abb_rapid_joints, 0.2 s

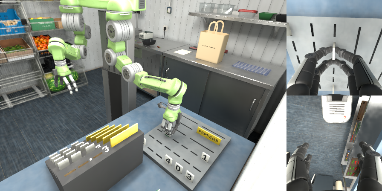R joints -32 -58 96 80 105 165 47, 314 -48 162, 0 0 -100, 0 100 0, 126, tips 18 -74 147, 18 74 147, -18 74 147, -18 -74 147. L joints 77 -19 81 40 45 -127 -42, 177 604 66, 0 0 -100, -98 19 0, 0, tips 18 6 146, 18 -9 146, -18 -5 145, -18 5 145. Torso joints 763. Base. Camera 814 840 678, -72 -46 -52, -56 83 4
T_ROB_R: MoveAbsJ [-32.5,-57.9,96.3,80.1,104.7,165.0,47.2], vmax, fine, tool0;
T_ROB_R: g_MoveTo 126.1;
T_ROB_R: Set_thumb [18.4,-73.8,146.7];
T_ROB_R: Set_index [18.4,73.6,146.7];
T_ROB_R: Set_middle [-18.4,73.6,146.7];
T_ROB_R: Set_ring [-18.4,-73.6,146.7];
T_ROB_L: MoveAbsJ [76.7,-19.1,80.6,40.3,45.0,-126.8,-42.5], vmax, fine, tool0;
T_ROB_L: g_MoveTo 0.0;
T_ROB_L: Set_thumb [18.0,6.5,146.4];
T_ROB_L: Set_index [18.4,-9.5,146.3];
T_ROB_L: Set_middle [-18.4,-5.0,145.5];
T_ROB_L: Set_ring [-18.4,5.1,145.2];
Set_torso [762.6];
Set_base [0.0,0.0,0.0];

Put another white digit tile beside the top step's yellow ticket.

T_ROB_L: MoveAbsJ [76.7,-19.5,82.1,40.0,46.0,-128.2,-41.6], vmax, fine, tool0;
T_ROB_L: Set_thumb [18.0,-11.1,137.0];
T_ROB_L: Set_index [18.4,15.8,133.1];
T_ROB_L: Set_middle [-18.4,17.2,132.7];
T_ROB_L: Set_ring [-18.4,-17.0,132.2];
Set_base [-0.1,0.0,0.0];
